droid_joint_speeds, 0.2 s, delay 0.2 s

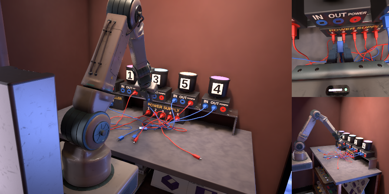R joints 7 23 15 115 -47 11 49, 632 38 143, 57 0 -82, -1 -100 0, 15. Torso joints 511. Base. Camera -385 -375 502, 88 37 -30, 41 -91 6

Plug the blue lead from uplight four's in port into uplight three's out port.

[-0.01, 0.00, 0.00, 0.00, 0.00, 0.00, 0.00, 1.00, 0.000, 0.000, 0.000, 0.00]
